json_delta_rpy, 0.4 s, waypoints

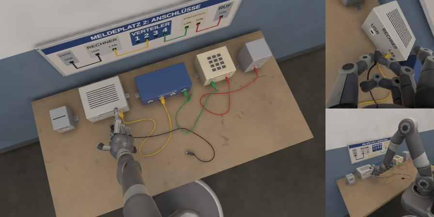R 612 -3 918, 77 -11 -63, 35 -74 57, 6, tips 0 -25 181, 30 90 176, 0 4 171, -30 -25 119. Base. Camera 346 -74 2025, 20 -14 -97, -56 -83 1

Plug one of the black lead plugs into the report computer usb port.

{"arm": {"position": {"x": 16.3, "y": 33.5, "z": -3.6}, "rotation": {"roll": -18.2, "pitch": 1.9, "yaw": -17.8}, "grip": 0.00, "thumb": {"thumb_x": 0.0, "thumb_y": 10.8, "thumb_z": -2.8}, "index": {"index_x": 0.0, "index_y": -0.2, "index_z": 0.1}, "middle": {"middle_x": 0.0, "middle_y": -12.8, "middle_z": -7.3}, "ring": {"ring_x": 0.0, "ring_y": 0.3, "ring_z": 0.6}}, "base": {"forward": 0.2, "left": 0.0, "turn_left": 0.0}}
